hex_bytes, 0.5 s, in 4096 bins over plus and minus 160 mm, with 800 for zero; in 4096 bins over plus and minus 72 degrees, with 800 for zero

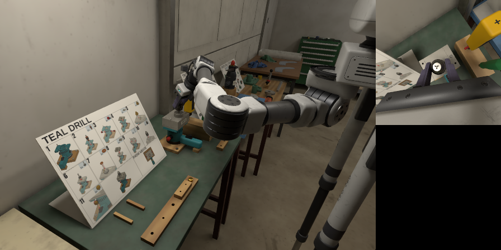R -19 383 916, -38 84 38, 71 1 71, 33. Base. Camera 593, 3 47 88, 100 -5 0

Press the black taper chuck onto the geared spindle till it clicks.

7AF802885800800800FFF800800800
